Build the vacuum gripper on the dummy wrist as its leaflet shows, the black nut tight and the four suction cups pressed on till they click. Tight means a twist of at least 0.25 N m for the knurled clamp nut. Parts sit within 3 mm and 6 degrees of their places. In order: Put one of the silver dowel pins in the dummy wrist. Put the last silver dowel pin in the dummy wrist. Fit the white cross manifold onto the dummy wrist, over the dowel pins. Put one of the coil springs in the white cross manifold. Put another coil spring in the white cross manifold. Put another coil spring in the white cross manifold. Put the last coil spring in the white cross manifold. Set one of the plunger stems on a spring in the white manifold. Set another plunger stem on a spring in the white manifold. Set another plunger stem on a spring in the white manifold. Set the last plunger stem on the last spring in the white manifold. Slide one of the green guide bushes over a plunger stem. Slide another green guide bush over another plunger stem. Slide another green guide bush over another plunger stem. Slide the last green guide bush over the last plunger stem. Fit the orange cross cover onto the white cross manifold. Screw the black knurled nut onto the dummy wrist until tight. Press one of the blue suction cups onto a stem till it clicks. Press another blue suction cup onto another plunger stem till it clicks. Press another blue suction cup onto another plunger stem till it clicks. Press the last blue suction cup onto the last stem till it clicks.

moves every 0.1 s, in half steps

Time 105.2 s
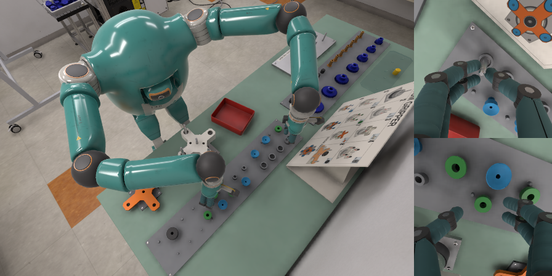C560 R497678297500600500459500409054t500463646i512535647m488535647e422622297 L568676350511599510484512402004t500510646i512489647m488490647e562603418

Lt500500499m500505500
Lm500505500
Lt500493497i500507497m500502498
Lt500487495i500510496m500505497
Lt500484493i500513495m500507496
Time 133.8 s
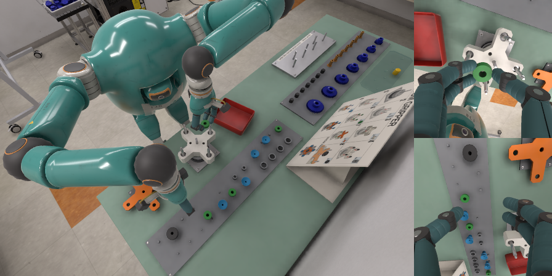C560 R474645283500600500437500577054t500464645i512535646m488535646e401600295 L488641344500600500446500416020t500520646i512483647m488483647e541578397

R502530454500536500500 L416524539500502502500t500493497i500505498m500505498
R502534456500536500500 L422524536500504502500t500494498i500505499
R502534458498536500500 L433524529
R504534460498534500500 L455522520m500504499
R502532468500530500500 L476518511
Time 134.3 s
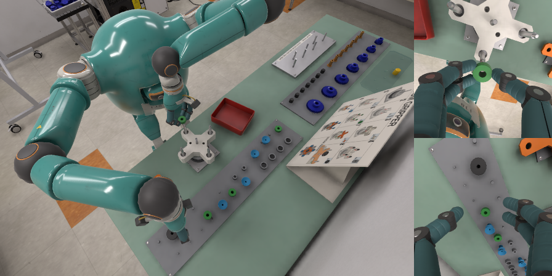C560 R475654271500600500466500594054t500464645i512535646m488535646e404604294 L469647353500600499445499417020t500520645i512483647m488483647e534576391

R503526478500522500500 L491512505
R502516488498512500500 L498504502
R501508496498506500500
R498502500500502500500
hold
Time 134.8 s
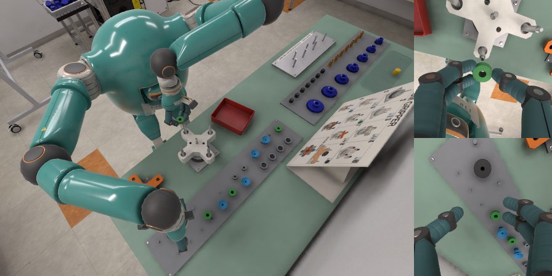C560 R475658268500600500477500597054t500464645i512535646m488535646e405606294 L468649353499600499445499417020t500520645i512483647m488482647e533576390

hold
hold
L502502498
L506504497
L509504493502500500500
L509504493
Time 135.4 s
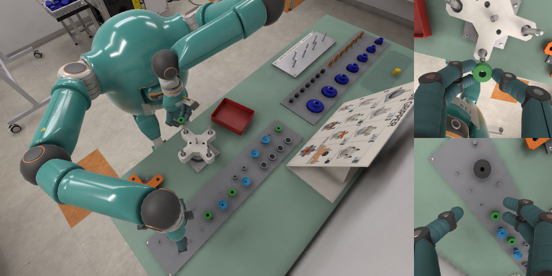C560 R475658268500600500477500597054t500464645i512535646m488535646e405606294 L469649353499600500445499417020t500520645i512483647m488482647e534577390

L509504495
L506504497
L504504499
L502508498
L500510500e500500500
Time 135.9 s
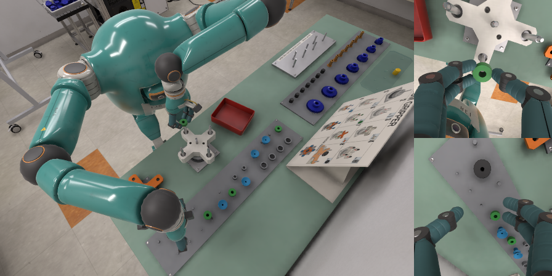C560 R475658268500600500477500597054t500464645i512535646m488535646e405606294 L471651352499600500445500417020t500520645i512483647m488482647e535578390

L500512500e498498500
L500510500
L500510500
L500512500
L500512500
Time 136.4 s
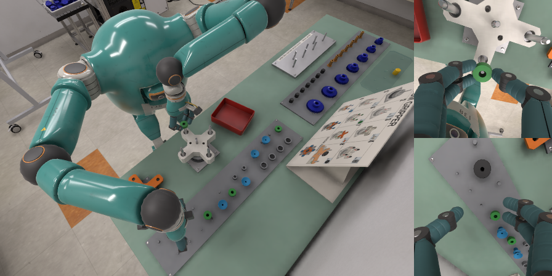C560 R475658268500600500477500597054t500464645i512535646m488535646e405606294 L471654352499600500445500417020t500520645i512483647m488482647e534579389

L500510500
L500510500
L500512500
L500512500
L500512500
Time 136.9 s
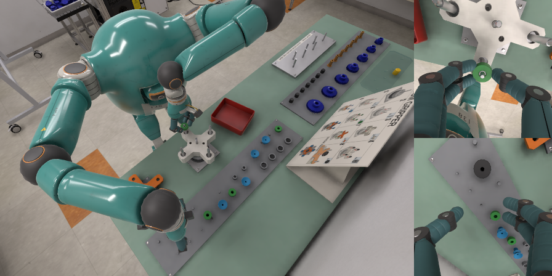C560 R475658268500600500477500597054t500464645i512535646m488535646e405606294 L471657352499600500445500417020t500520645i512483647m488482647e535580388

L500510500
L500510500
L500512500
L500512500
L500512500
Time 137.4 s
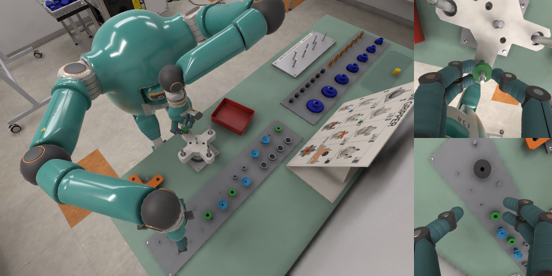C560 R475658268500600500477500597054t500464645i512535646m488535646e405606294 L471660352499600500445500417020t500520645i512483647m488482647e535582387

L500512500
L500510500
L500510498
L500512498
L500512500
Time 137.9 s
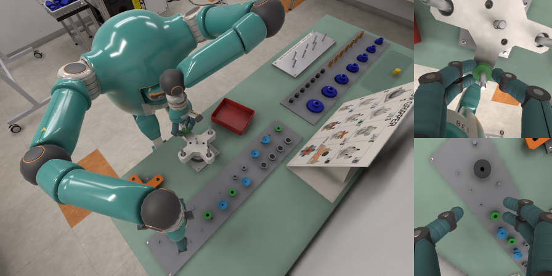C560 R475658268500600500477500597054t500464645i512535646m488535646e405606294 L471663352499600500445500417020t500520645i512483647m488482647e535583386

L500510500
L500510500
hold
hold
Lt500495499i500504499m500504499
L500502500t500499500i500501500m500501500
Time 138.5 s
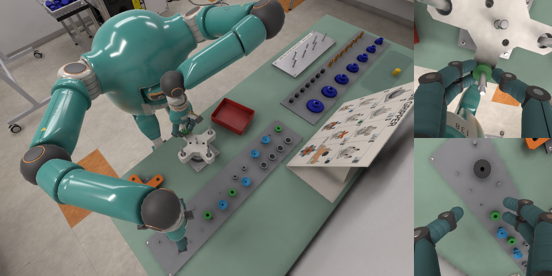C560 R475658268500600500477500597054t500464645i512535646m488535646e405606294 L471665352499600500445500417020t500520645i512483647m488482647e535584385

Lt500501500i500499500m500499500
L500500500t500502500i500497500m500497500
L500486500t500503500i500496500m500496500
L503468496500498502500t500504500i500494500m500494500
L512446484500492502500t500512500i500486500m500487500
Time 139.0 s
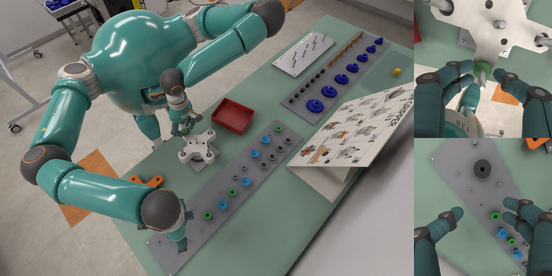C560 R475658268500600500477500597054t500464645i512535646m488535646e405606294 L471661351499600500445499416027t500524646i512480647m488479647e535583387

L526436469500488500500t500513500i500485500m500486500e501474520
L544446448500484498500t500510500e502484514
L556464429500484500500e504502503
L562484420502484500500e503514492
L564494416500482500500e496518483
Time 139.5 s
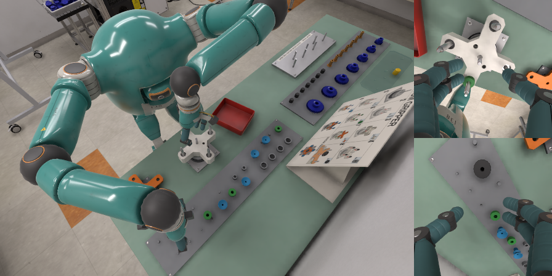C560 R475658268500600500477500597054t500464645i512535646m488535646e405606294 L483650336498600501457500410054t500536646i512465647m488465647e536581389

L566502416500482498500e493522479
L566504418500484498500e489524474
L564506416498484500500e484524469
L564512418498482500500
L561528422498482498500
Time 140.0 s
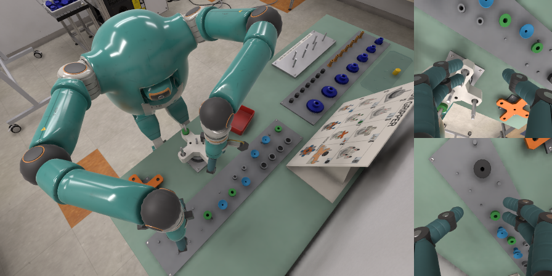C560 R475658268500600500477500597054t500464645i512535646m488535646e405606294 L501651313498600501473500404054t500536646i512465647m488465647e533588381

L556548429498484498500
L545568442498484498500
L532586456498482500500
L518590472498484500500
L510584485498486498500
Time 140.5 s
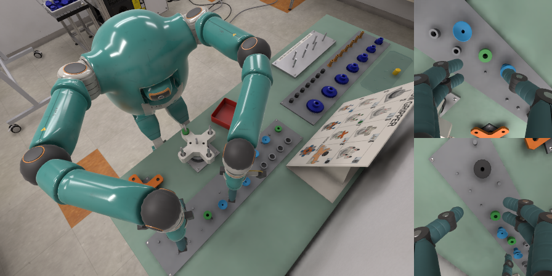C560 R475658268500600500477500597054t500464645i512535646m488535646e405606294 L511670299499600501488501401054t500536646i512465647m488465647e528603372

L503564492498490498500
L500542498500494500500
L500520500
hold
hold
hold
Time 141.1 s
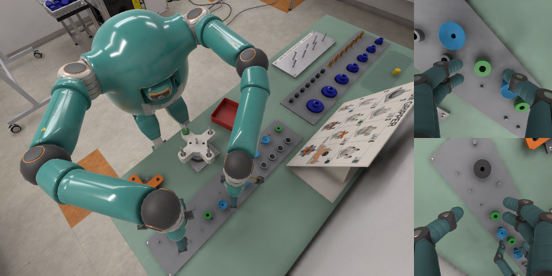C560 R475658268500600500477500597054t500464645i512535646m488535646e405606294 L512680298499600501493501400054t500536646i512465647m488465647e527608371

hold
L500506500t500491500i500509500m500509500
L500510500498500498500t500488500i500512500m500512500
L500516500t500487500i500513500m500512500
L500514500t500487500i500513500m500513500
L500512500t500497499i500503499m500502499
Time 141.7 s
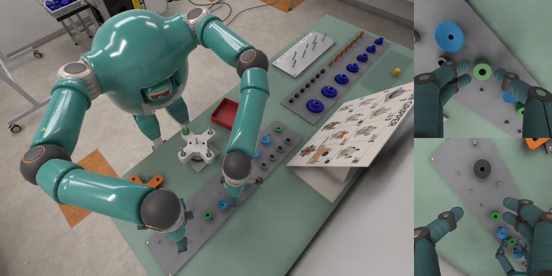C560 R475658268500600500477500597054t500464645i512535646m488535646e405606294 L512683298500600500493500400028t500523646i512477647m488477647e527609371

L500508500t500494498i500505498m500505498
Lt500498500i500502500m500502500
Lt500495499i500504499m500504499
Lt500493498i500506499m500506499
Lt500491497i500508498m500507498
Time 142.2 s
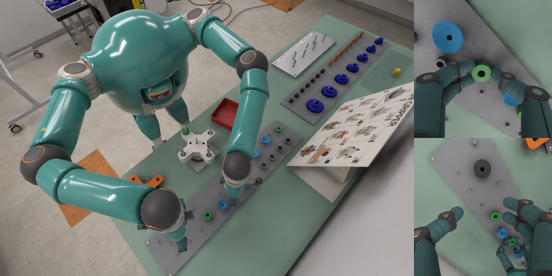C560 R475658268500600500477500597054t500464645i512535646m488535646e405606294 L512684298500600500493500400020t500519645i512481646m488481646e527610371

Li500507498
hold
hold
L500490500
L499476504500504500500
L492464513500514500500
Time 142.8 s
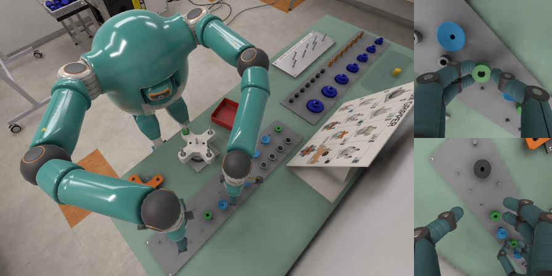C560 R475658268500600500477500597054t500464645i512535646m488535646e405606294 L512680299500600500491500400020t500518645i512482646m488481646e528608371

L485458522500524500500
L479450531500530500500
L477444537500534500500
L474446541502536500500e516456527
L472446543502538500500e515458526
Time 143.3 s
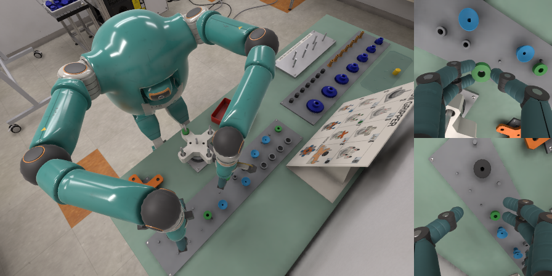C560 R475658268500600500477500597054t500464645i512535646m488535646e405606294 L506666308500600500461500408020t500518645i512482646m488481646e533598377

L470446542500538500500e515462526
L470446542500538500500e513464526
L472448544502538500500
L472446544502538500500
L470450544502536500500
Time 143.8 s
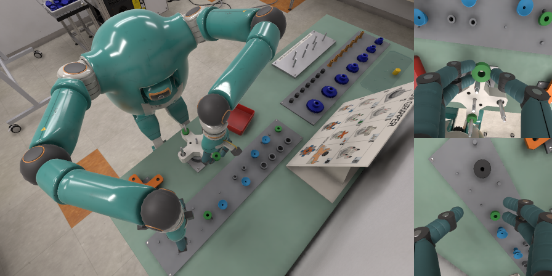C560 R475658268500600500477500597054t500464645i512535646m488535646e405606294 L498652320500600499431500428020t500518645i512482646m488481646e537588384

L469456546502536500500
L469472546502534500500
L472492541500530500500
L483510524500522500500
L492518511502514500500
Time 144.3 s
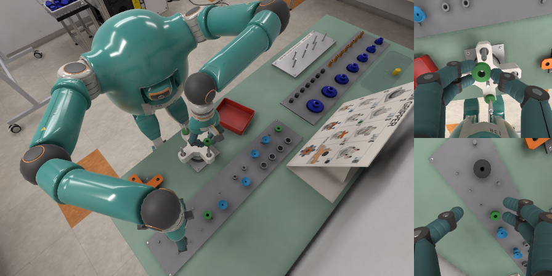C560 R475658268500600500477500597054t500464645i512535646m488535646e405606294 L491648330500600499414500448020t500518645i512482646m488481646e539585389

L499514504502508500500
L500504500
hold
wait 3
L501502496
L503504490
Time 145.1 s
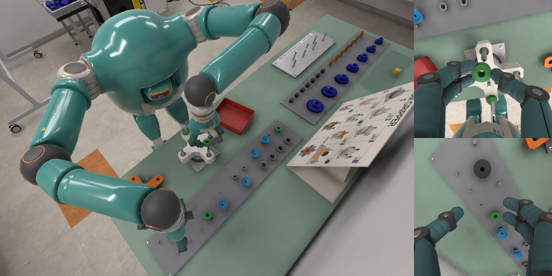C560 R475658268500600500477500597054t500464645i512535646m488535646e405606294 L491649330500600500413500450020t500518645i512482646m488481646e539586388

L504504488
L503504490
L501504492
L501504494
L501506496
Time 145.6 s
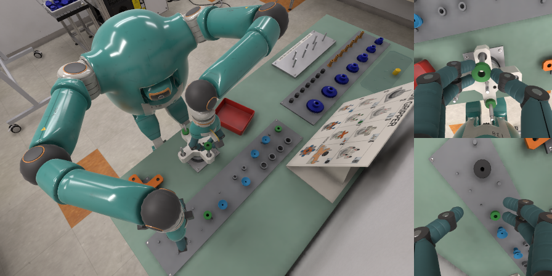C560 R475658268500600500477500597054t500464645i512535646m488535646e405606294 L492650328500600500413500450020t500518645i512482646m488481646e538587387

L502510498
L502512500
L500510500
L500510500
L500512500
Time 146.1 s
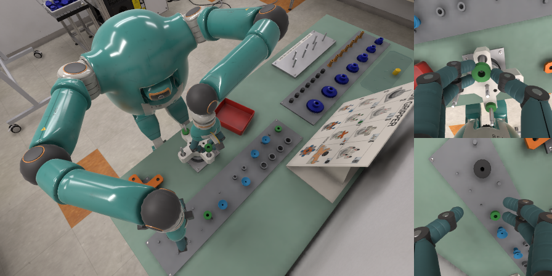C560 R475658268500600500477500597054t500464645i512535646m488535646e405606294 L492653327500600500413500450020t500518645i512482646m488481646e539588386

L500512500
L498510500e498498500
L500510500
L500510500
L500510500
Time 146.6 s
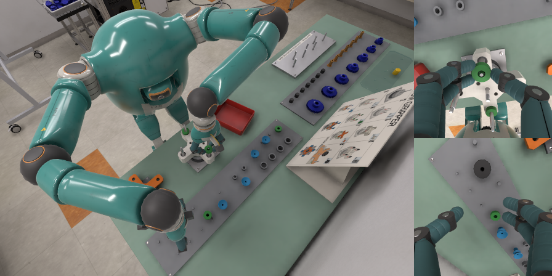C560 R475658268500600500477500597054t500464645i512535646m488535646e405606294 L492656327500600500413500450020t500518645i512482646m488481646e539589386

L500510500
L500510500
L500512500
L500512500
L500510500
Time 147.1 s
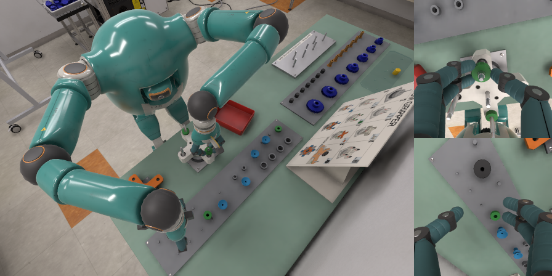C560 R475658268500600500477500597054t500464645i512535646m488535646e405606294 L492659327500600500413500450020t500518645i512482646m488481646e539590385

L500510500
L500512500
L500512500
L500510500
L500510500
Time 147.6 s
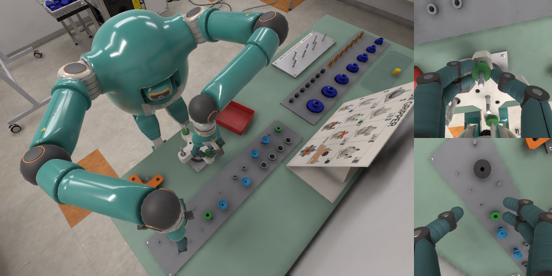C560 R475658268500600500477500597054t500464645i512535646m488535646e405606294 L492662327500600500413500450020t500518645i512482646m488481646e539592385

L500510500
L500510500
L500510500
L500508500
hold
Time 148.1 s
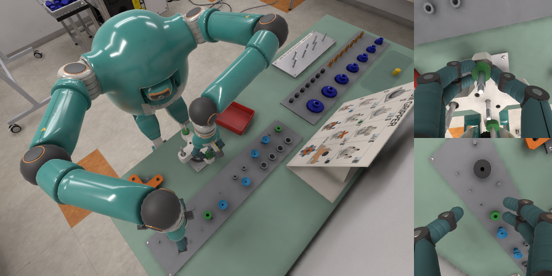C560 R475658268500600500477500597054t500464645i512535646m488535646e405606294 L492665327500600500413500450020t500518645i512482646m488481646e539593385

hold
hold
R507508505 Lt500495499i500504499m500504499
R517516510 L500498500t500499500i500501500m500501500
R527530520 Lt500501500i500499500m500499500
R537540525 L500496500t500502500i500497500m500497500
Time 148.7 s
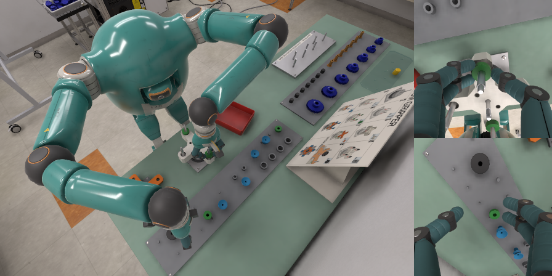C560 R478661270500600500477500597054t500464645i512535646m488535646e407608294 L492665327500600500413500450022t500520646i512481647m488481646e539593385

R546550533 L500484500t500503500i500496500m500496500
R552554535 L502468500500502502500t500507500i500493500m500493500
R544554530 L511444506500506502500t500515500i500486500m500486500
R537548525 L524428514500510500500i500487500
R522536515 L547436527500512500500e524472544
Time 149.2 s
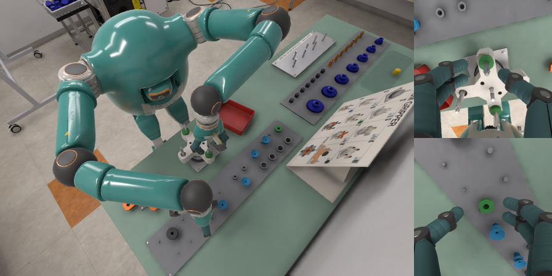C560 R490675279500600500477500597054t500464645i512535646m488535646e417615296 L495653329500600500411499454046t500532646i512469647m488469647e541589388

R511524508 L571458538500512500500e538482558
R504512503 L587484544500512500500e549498567
L590506547500512500500t500501500e549508569
R500502500 L592520547502514498500
L590522547502514498500
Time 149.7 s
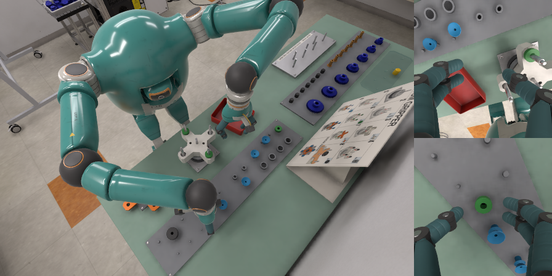C560 R492678280500600500477500597054t500464645i512535646m488535646e418617296 L517650340500600500406500465054t500536646i512465647m488465646e553588407

L590522547502512500500
L590522547500512500500
L590524547500514500500
L588526547500514500500e521516568
L581526544500512498500e514510559
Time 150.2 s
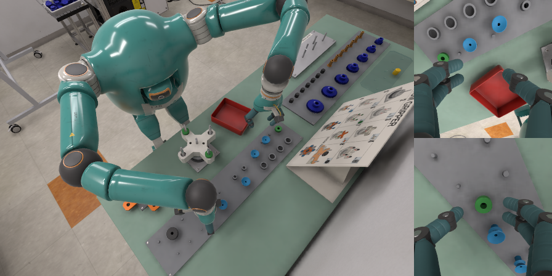C560 R492678280500600500477500597054t500464645i512535646m488535646e418617296 L541656353499600500403499477054t500536646i512465647m488465646e562595426

L572526536500510498500
L551524525500506500500
L528520514502504500500
L511512506
hold
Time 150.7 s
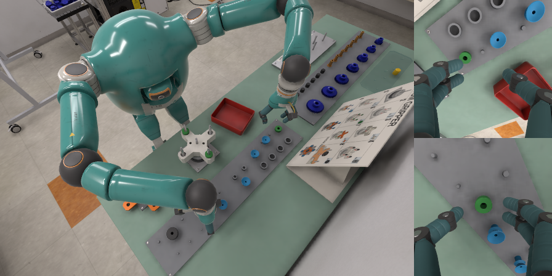C560 R492678280500600500477500597054t500464645i512535646m488535646e418616296 L553662359499600500401499483054t500536646i512465647m488465646e564597433

hold
hold
R500506500t500508500i500492500m500492500
R500514500502500500500t500512500i500489500m500488500
R500518502t500512500i500488500m500488500
R500518502t500512500i500489500m500488500
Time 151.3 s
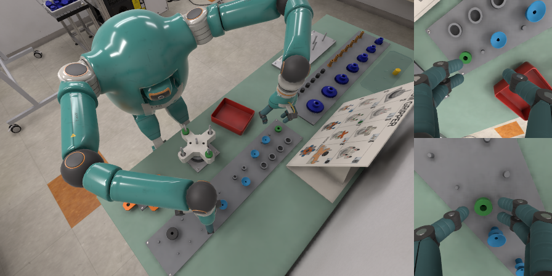C560 R492681280500600500477500597035t500473645i512526646m488526647e418618296 L553662359500600500402500483054t500536646i512465647m488465646e564597433

R500516500t500510500i500489500m500489500
R500512500t500503500i500499500m500498500
Rt500506498i500496499m500496499
Rt500508497i500495498m500494498
hold
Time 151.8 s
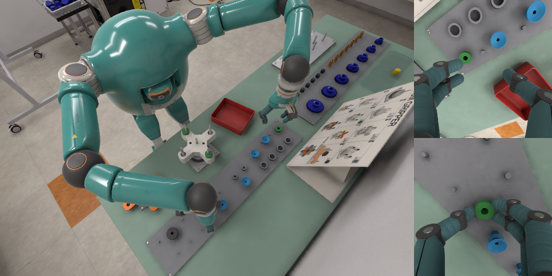C560 R492683280500600501477499597021t500481645i512520646m488519646e419619296 L553662359500600500402500483054t500536646i512465647m488465646e564597433

Ri500494499m500493498
Rt500507498
hold
hold
R500490500t500505499i500496499m500496499 L506510503
R497476504498496500500 L513520508
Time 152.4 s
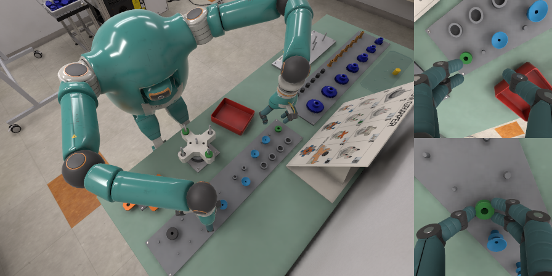C560 R492682280500600500477500597020t500481645i512519646m488518646e419619296 L554663359500600500402500483054t500536646i512465647m488465646e564598433

R493462523498486500500 L524536514
R484452544500478500500t500505498 L532548517
R477446561500470500500e469460494 L532556517498500500500
R472442573500466500500 L528554514
R469442580502464502500t500507497m500495498 L519542509
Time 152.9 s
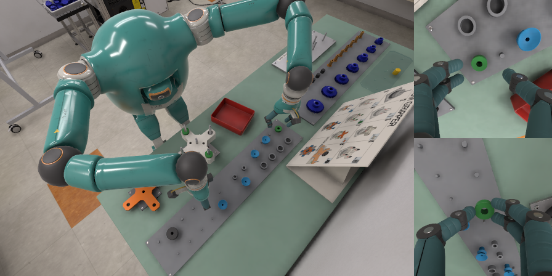C560 R486668295500600499453501588020t500481645i512519646m488519646e411610295 L562676363499600500402499483054t500536646i512465647m488465646e565602437

R469444580502462502500i500495498m500494498 L510526503
R469444580502462500500t500508497i500494498 L502514500
R469444580502464500500
R468444582502464502500t500507498 L500500500
R471448581502464502500
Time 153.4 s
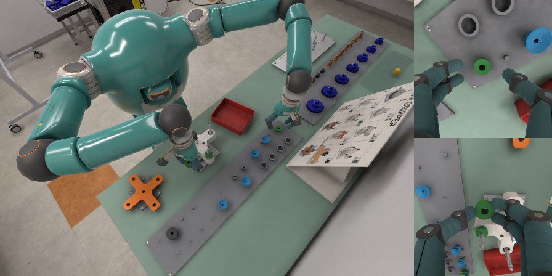C560 R478653317500600499426500567020t500482645i512519646m488518646e406602295 L562679363500600499402500483054t500536646i512465647m488465646e566604437

R471456579500466500500
R474468571500470500500
R481492550502478502500
R490510529502486502500t500506498i500495498
R496510512502494500500t500505499i500496499m500496499
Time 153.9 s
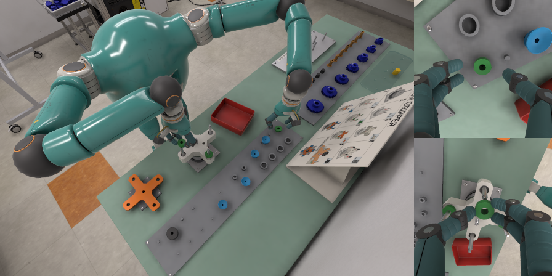C560 R472649331500600499413500550020t500481645i512519646m488518646e407599296 L562679363500600499402500483054t500536646i512465647m488465646e566604437

hold
hold
Rt500505498
hold
hold
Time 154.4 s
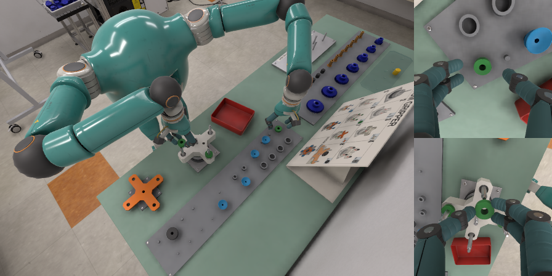C560 R472649331500600500413500550020t500481645i512519646m488519646e406599296 L562679363500600499402500483054t500536646i512465647m488465646e566604437

R498502498
R497504494
R495506491
R495506491
R495506493
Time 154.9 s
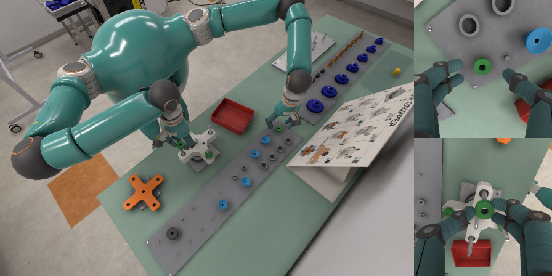C560 R471650329500600500413500550020t500481645i512519646m488519646e405600295 L562679363500600499402500483054t500536646i512465647m488465646e566604437

R499508496
R500510500
R500510500
R500510500
R500510500
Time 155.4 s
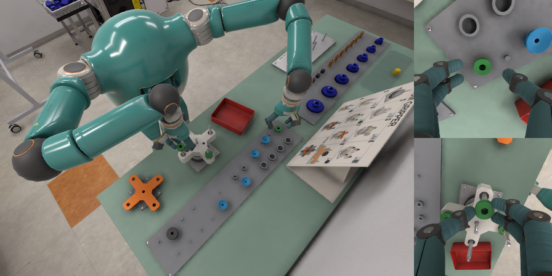C560 R471653329500600500413500550020t500481645i512519646m488519646e404601295 L562679363500600499402500483054t500536646i512465647m488465646e566604437

R500510500
R500512500
R500512500e498500500
R500510500e500500500
R500508500
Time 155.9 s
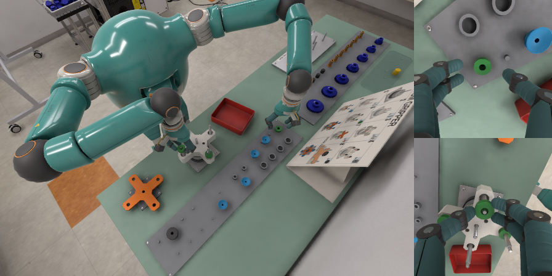C560 R471655329500600500413500550020t500481645i512519646m488519646e404602295 L562679363500600499402500483054t500536646i512465647m488465646e566604437

R500510500
R500514500
R500510500
R500510500
R500510500
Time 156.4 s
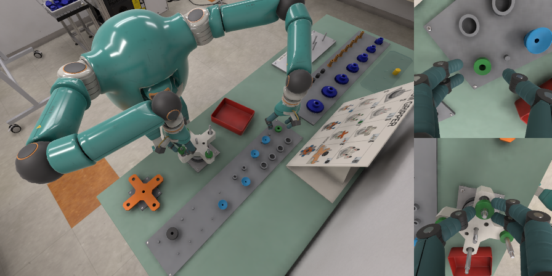C560 R471658329500600500413500550020t500481645i512519646m488519646e404603294 L562679363500600499402500483054t500536646i512465647m488465646e566604437

R500512500
R500512500
R500510500
R500510500
R500510500
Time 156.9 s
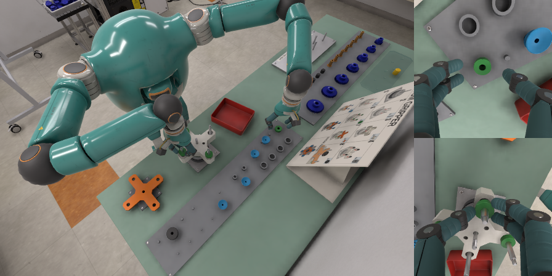C560 R471661329500600500413500550020t500481645i512519646m488519646e405605294 L562679363500600499402500483054t500536646i512465647m488465646e566604437

R500510500
R500512500
R500512500
R500510500
hold
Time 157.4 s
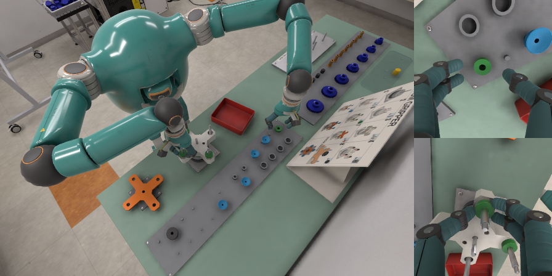C560 R471664329500600500413500550020t500481645i512519646m488519646e405607294 L562679363500600499402500483054t500536646i512465647m488465646e565604437

hold
hold
Rt500502499i500498499m500498499 L500506500t500491500i500508500m500508500
R500498500t500501500i500499500m500499500 L500514498502500498500t500488500i500512500m500512500
Rt500499500i500502500m500502500 L500518498t500488500i500512500m500512500
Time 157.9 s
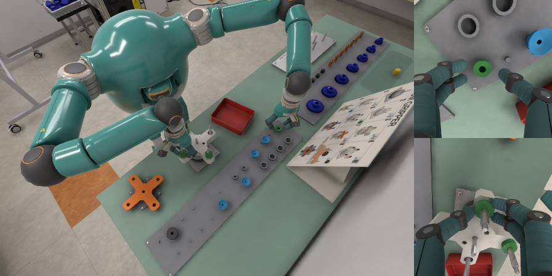C560 R471664329500600500413500550021t500480645i512519646m488519647e405607294 L562681363500600500402500483039t500528646i512472647m488472647e566604436

Rt500497500i500503500m500503500 L502518500t500487500i500512500m500512500
Rt500496500i500504500m500504500 L500516500t500495500i500505500m500505500
Rt500493500i500506500m500506500 L500512500t500495498i500503499m500503499
Lt500496500i500503500m500503500
Ri500503500 Li500505500m500505500
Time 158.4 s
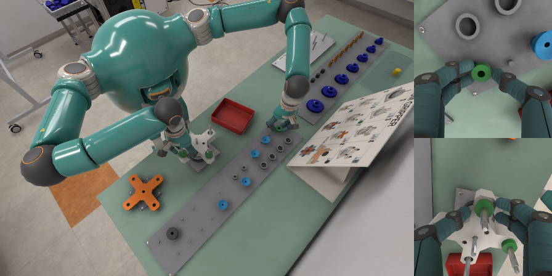C560 R471664329500600500413500550035t500473645i512526646m488525647e405607294 L563684363500600500402500483022t500519645i512480647m488480646e566605436

Lt500501500i500499500m500499500
Lt500498499i500502499m500501499
Lt500494497i500504498m500504498
Lt500492497i500506498m500506498
hold
Lt500493497i500506498m500506498
